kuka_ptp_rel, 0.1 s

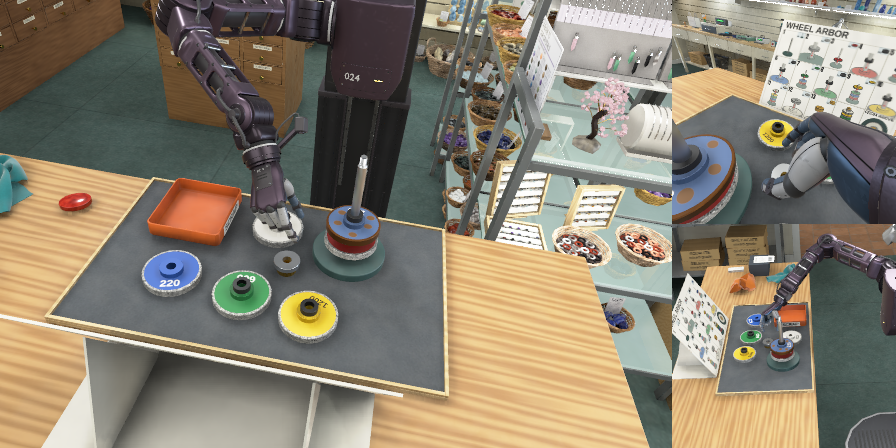R joints 107 40 -122 97 75 -24 78, 582 -66 108, -2 52 -86, 100 5 0, 32, tips 13 8 104, 12 70 105, 5 36 62, -8 34 55, -18 32 49. Torso joints 655. Base. Camera 1192 35 661, -75 -4 -66, -14 99 10

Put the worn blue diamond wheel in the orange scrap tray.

PTP_REL {A1 -0.30, A2 -1.15, A3 2.22, A4 3.28, A5 -5.07, A6 -4.00, A7 6.76}
GRIP(32.3)
